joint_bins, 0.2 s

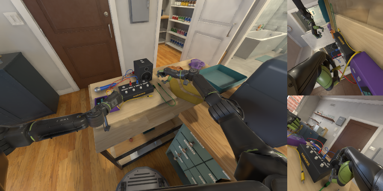R joints 62 28 -43 41 124 -61 -77, 676 -172 150, 26 58 -77, 41 65 64, 16, tips 17 25 106, 17 69 108, 6 43 74, -10 40 66, -21 39 60. L joints 63 51 -89 121 -12 -54 13, 544 148 134, 87 34 -35, -37 93 -2, 1, tips 18 -35 106, 19 -55 108, 6 -45 63, -10 -44 56, -22 -42 51. Torso joints 405. Base. Camera 104 -7 576, 70 -6 -72, -8 -100 0

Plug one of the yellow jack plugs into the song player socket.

128 128 128 128 128 128 128 42 128 128 128 128 128 128 128 128 128 128 128 128 128 128 128 130 136 126 116 123 150 130 1 128 128 128 128 128 128 128 128 128 128 128 128 128 128 128 128 128 128 128
